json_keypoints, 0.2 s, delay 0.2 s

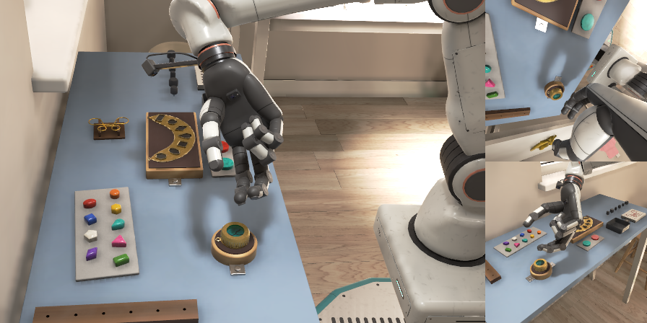R 529 146 148, 4 98 -20, -61 -13 -78, 62, tips 22 25 177, 34 108 178, 9 108 178, -14 57 94, -30 55 85. Base. Camera 596 865 684, -9 -81 -57, -100 6 8
{"arm": {"points": [524.8, 28.1, 171.3, 554.3, 151.2, 179.7, 504.4, 140.2, 115.6], "thumb": [21.7, 24.8, 176.6], "index": [33.6, 108.2, 178.1], "middle": [8.6, 107.9, 177.9], "ring": [-14.0, 56.9, 94.1], "little": [-29.9, 55.4, 84.6]}, "base": [0.0, 0.0, 0.000]}

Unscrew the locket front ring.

{"arm": {"points": [522.1, 48.2, 195.1, 568.3, 159.9, 156.8, 498.3, 145.2, 117.1], "thumb": [21.6, 25.4, 176.6], "index": [33.6, 108.0, 178.1], "middle": [8.6, 107.8, 178.0], "ring": [-14.1, 57.0, 94.5], "little": [-29.7, 55.7, 84.6]}, "base": [0.1, -0.1, 0.000]}
